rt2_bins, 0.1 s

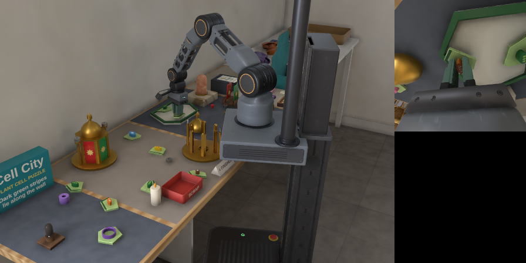R 428 -321 852, 0 0 -100, 74 -67 0, 13. Base. Camera 79 1552 1693, 12 -89 -45, -99 -14 0

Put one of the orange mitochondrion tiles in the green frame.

0 128 128 125 128 128 128 255 128 128 128
